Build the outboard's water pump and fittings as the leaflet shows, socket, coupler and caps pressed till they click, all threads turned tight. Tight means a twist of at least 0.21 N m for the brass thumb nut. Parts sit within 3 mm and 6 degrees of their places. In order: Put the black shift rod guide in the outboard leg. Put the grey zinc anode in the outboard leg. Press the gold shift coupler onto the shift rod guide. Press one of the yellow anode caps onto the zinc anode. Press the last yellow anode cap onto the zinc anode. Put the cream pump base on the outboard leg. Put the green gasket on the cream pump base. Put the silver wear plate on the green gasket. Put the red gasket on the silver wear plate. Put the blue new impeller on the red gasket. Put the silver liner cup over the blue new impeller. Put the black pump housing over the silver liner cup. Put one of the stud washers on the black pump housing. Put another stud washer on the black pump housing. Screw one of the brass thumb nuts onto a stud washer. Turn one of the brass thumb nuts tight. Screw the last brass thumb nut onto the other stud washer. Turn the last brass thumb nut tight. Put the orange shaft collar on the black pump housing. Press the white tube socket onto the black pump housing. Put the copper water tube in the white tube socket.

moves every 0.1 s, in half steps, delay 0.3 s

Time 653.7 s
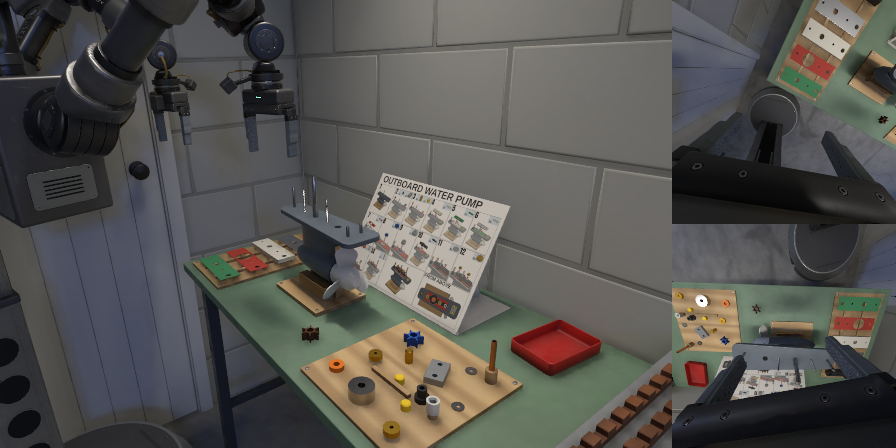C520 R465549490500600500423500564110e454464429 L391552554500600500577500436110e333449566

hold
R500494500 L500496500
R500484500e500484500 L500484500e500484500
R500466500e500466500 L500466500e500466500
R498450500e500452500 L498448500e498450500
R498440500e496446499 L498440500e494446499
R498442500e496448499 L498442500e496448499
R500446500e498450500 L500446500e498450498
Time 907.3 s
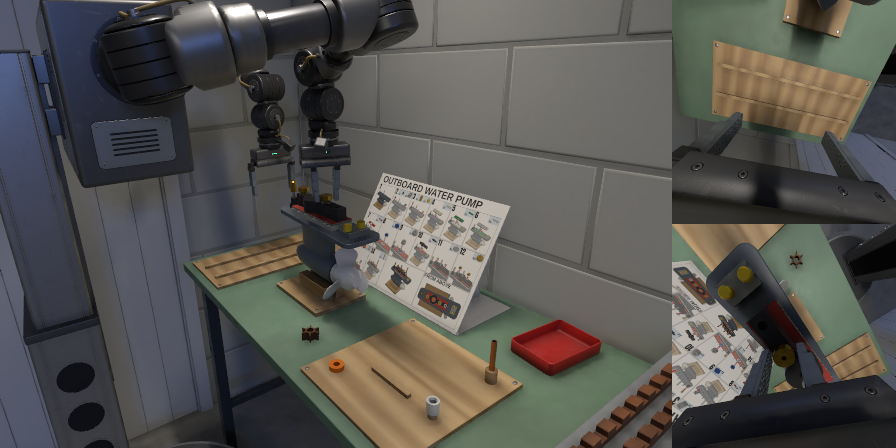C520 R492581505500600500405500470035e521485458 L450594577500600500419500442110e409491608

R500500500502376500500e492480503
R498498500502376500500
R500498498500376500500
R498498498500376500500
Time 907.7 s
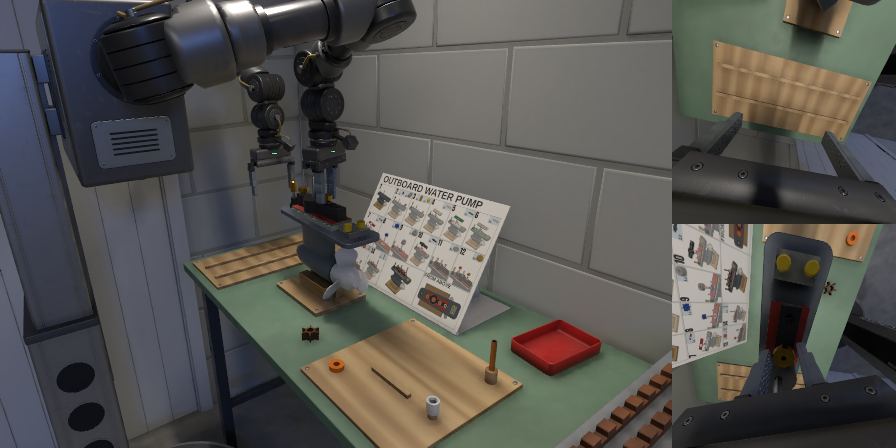C520 R492581505500600500456500410035e520482459 L450594577500600500419500442110e409491608

R500500500500374500500e489478508
R500500500500374500500
R500500500500374498500
R500500500502376500500
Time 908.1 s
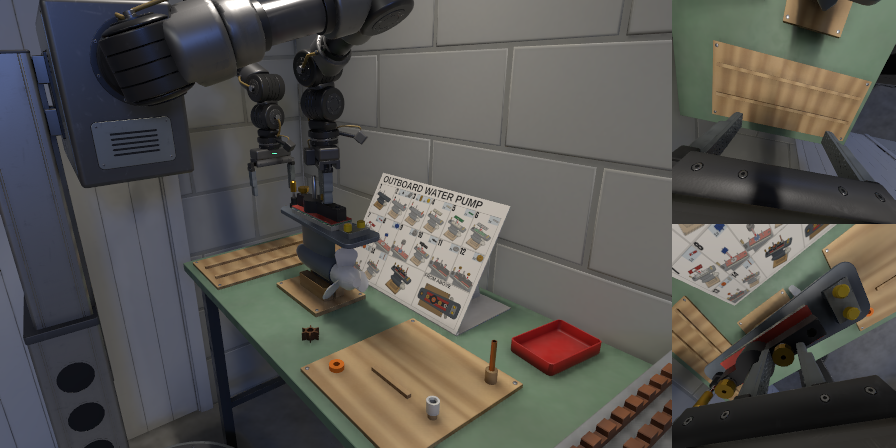C520 R492580505500600500534500406035e519479460 L450594577500600500419500442110e409491608

R500500500502376500500e491482506
R500498500500376500500
R500498500500376500500
R500500500500378500500
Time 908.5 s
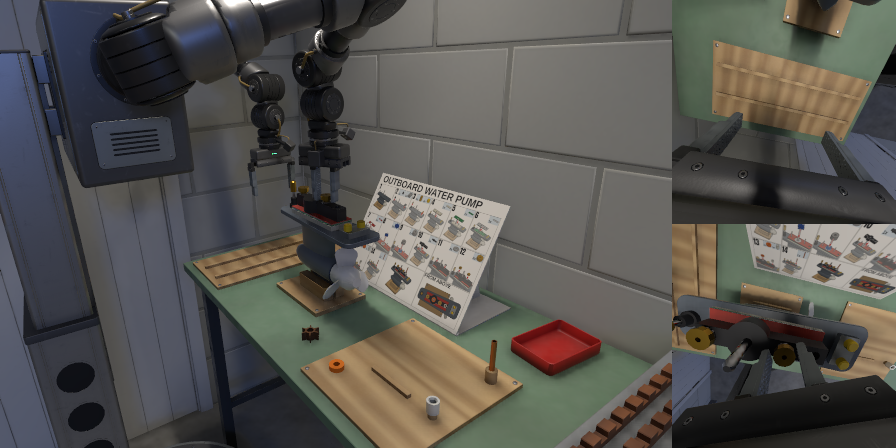C520 R492581505500600500592500461035e516475461 L450594577500600500419500442110e409491608

R500500500500376500500e489482506
R500500500500376500500
R500500498500376500500e498496500
R500500500500376500500
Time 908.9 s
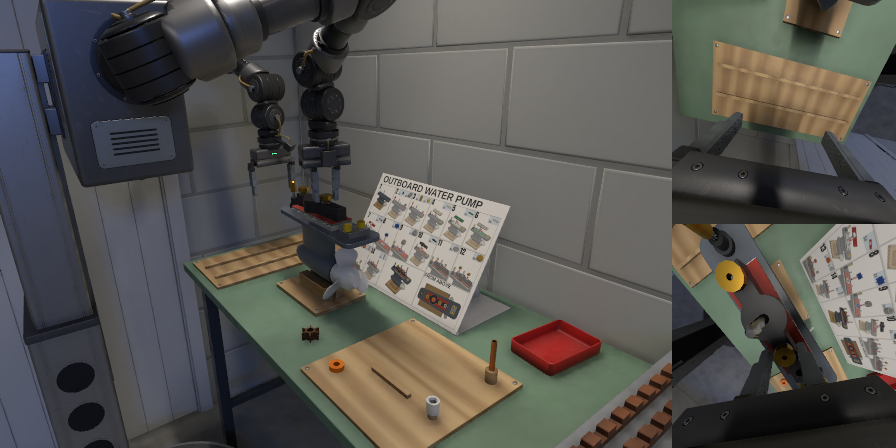C520 R492581505500600500592500540035e515472462 L450594577500600500419500442110e409491608

R500500500500376500500
R500500500500376500500
R500498500502384500483
R500498500502416500500
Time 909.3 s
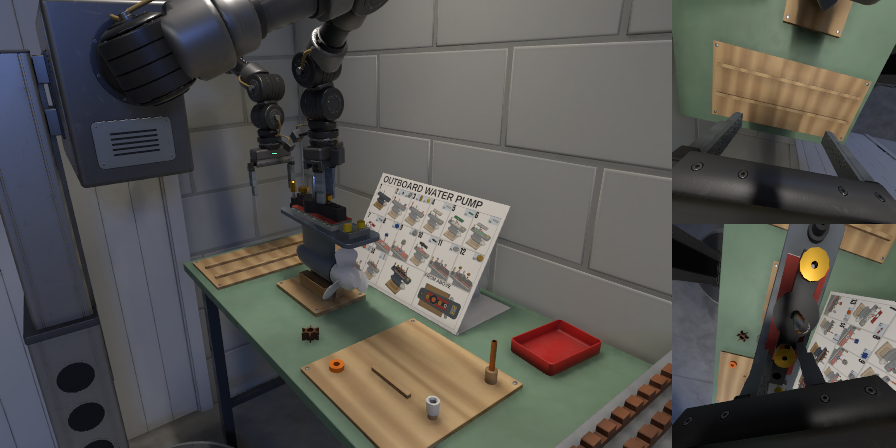C520 R492581505500600500534500594035e513470463 L450594577500600500419500442110e409491608

R500500498500456500500
R500500498500492500500
R500500500500516500500
R500500500500556500500
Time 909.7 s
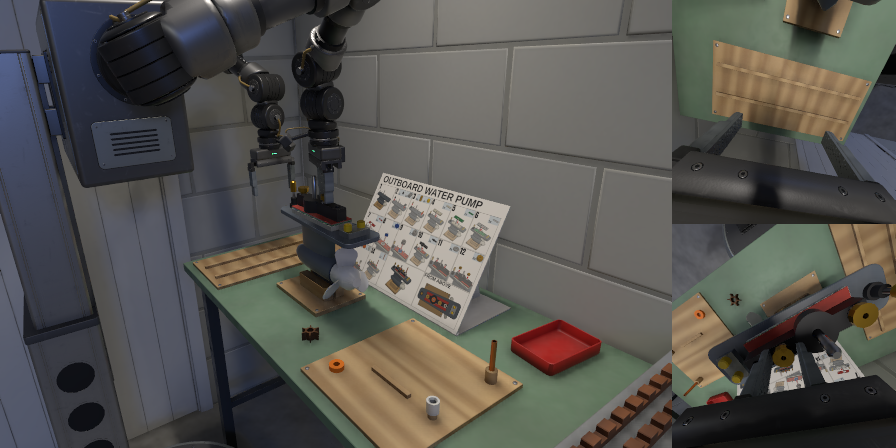C520 R492580505500600500463500593029e512468464 L450594577500600500419500442110e409491608

R500500500500594500500e508512497
R500500500500618500500
R500500500500624500500
R500500500500626502500e511516492
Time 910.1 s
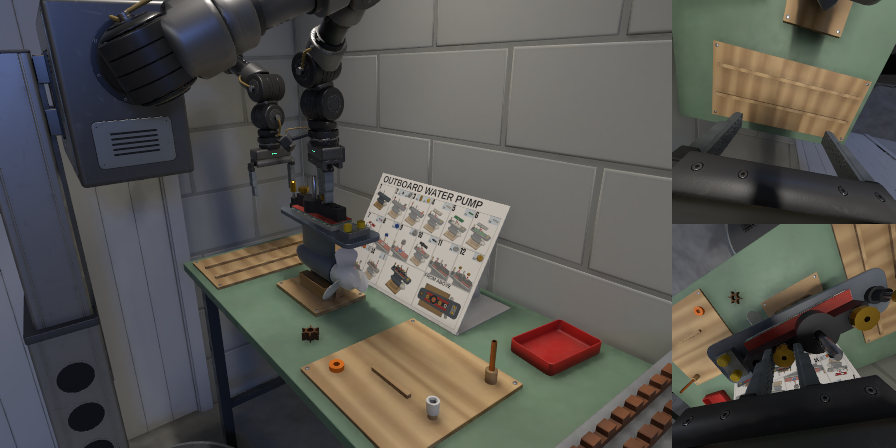C520 R492580505500600500470500595027e512468464 L450594577500600500419500442110e409491608

R500500498500626502500
R500500498500626502500
R500500498500624500500
R500500498500626502500
